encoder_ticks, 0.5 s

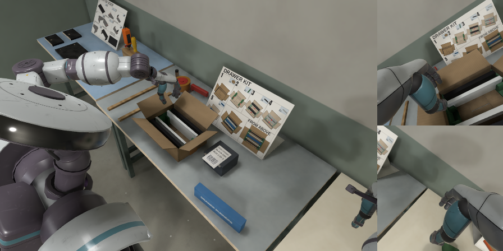R joints 107 75 -80 98 77 -57 20, 757 -495 236, 0 2 -100, 100 10 0, 85, tips 21 5 153, 30 110 155, 6 110 155. L joints 82 78 -58 120 59 -63 48, 668 394 192, 2 -4 -100, -100 -3 -2, 50, tips 21 -25 153, 30 -96 154, 6 -95 155. Torso joints 464. Base. Camera 93 -436 1009, 45 54 -71, 76 -65 0
3269,2903,1140,3159,2930,1395,2276,85,21,5,153,30,110,155,6,110,155,2980,2939,1386,3409,2719,1331,2589,50,21,-25,153,30,-96,154,6,-95,155,464,0,0,2048

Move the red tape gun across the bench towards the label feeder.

3270,2903,1141,3159,2930,1394,2276,85,21,5,153,30,111,155,6,110,155,3038,2844,1389,3176,2764,1327,2429,47,21,-25,153,30,-92,154,6,-92,155,463,0,0,2048
